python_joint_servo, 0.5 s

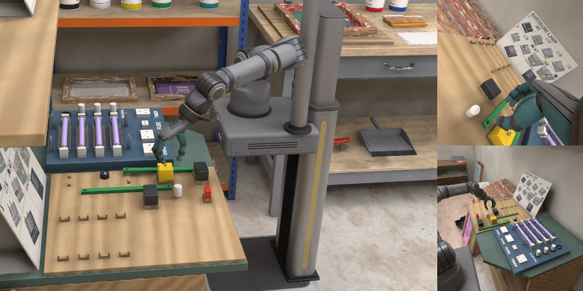R joints -110 61 -79 86 45 47 24, 374 435 113, 0 -1 -100, 98 19 0, 31, tips 13 17 105, 18 61 105, 4 61 105. Torso joints 524. Base. Camera 573 1986 969, -18 -87 -46, -98 18 5
arm.servo_j([-1.914, 1.064, -1.378, 1.504, 0.791, 0.829, 0.419])
arm.gripper.move(0.031)
arm.move_thumb(0.013, 0.017, 0.105)
arm.move_index(0.018, 0.061, 0.105)
arm.move_middle(0.004, 0.061, 0.105)
torso.move(0.524)
base.move(0.000, 0.000, 0.000)

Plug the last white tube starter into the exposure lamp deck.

arm.servo_j([-1.896, 1.124, -1.299, 1.435, 0.813, 0.782, 0.449])
arm.move_thumb(0.012, 0.017, 0.105)
arm.move_index(0.017, 0.060, 0.105)
